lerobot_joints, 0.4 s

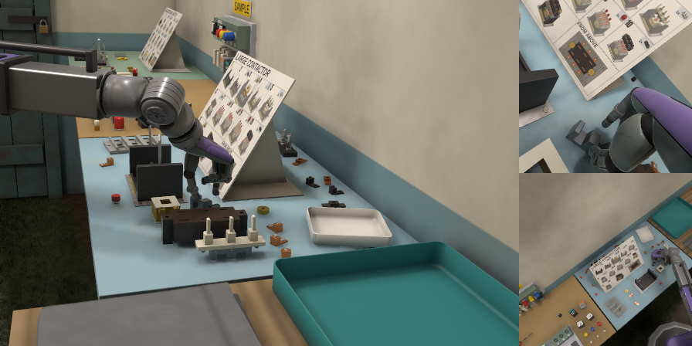R joints 5 89 144 31 -67 -58, 739 42 54, 0 0 -100, 69 73 0, 15, tips 15 24 122, 15 71 123, 6 36 87, -9 31 78, -19 32 71. Torso joints 618. Base. Camera 910 -1016 479, -6 94 -34, 100 8 5
{"j1.pos": 4.6, "j2.pos": 88.7, "j3.pos": 144.4, "j4.pos": 30.8, "j5.pos": -66.7, "j6.pos": -58.0, "grip.pos": 16, "thumb_x.pos": 15.5, "thumb_y.pos": 23.8, "thumb_z.pos": 122.4, "index_x.pos": 15.3, "index_y.pos": 71.2, "index_z.pos": 122.8, "middle_x.pos": 6.4, "middle_y.pos": 35.9, "middle_z.pos": 86.7, "ring_x.pos": -8.9, "ring_y.pos": 31.0, "ring_z.pos": 78.2, "little_x.pos": -18.8, "little_y.pos": 32.0, "little_z.pos": 70.7, "t1.pos": 618.3, "forward.pos": 0.0, "left.pos": 0.0, "turn_left.pos": 0.0}

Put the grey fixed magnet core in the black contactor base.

{"j1.pos": 4.6, "j2.pos": 86.8, "j3.pos": 143.0, "j4.pos": 31.2, "j5.pos": -64.9, "j6.pos": -59.0, "grip.pos": 12, "thumb_x.pos": 15.5, "thumb_y.pos": 28.3, "thumb_z.pos": 122.4, "index_x.pos": 15.2, "index_y.pos": 69.8, "index_z.pos": 122.8, "middle_x.pos": 6.6, "middle_y.pos": 36.1, "middle_z.pos": 87.2, "ring_x.pos": -9.0, "ring_y.pos": 30.8, "ring_z.pos": 77.7, "little_x.pos": -18.3, "little_y.pos": 32.3, "little_z.pos": 71.2, "t1.pos": 618.4, "forward.pos": 0.0, "left.pos": 0.0, "turn_left.pos": 0.0}
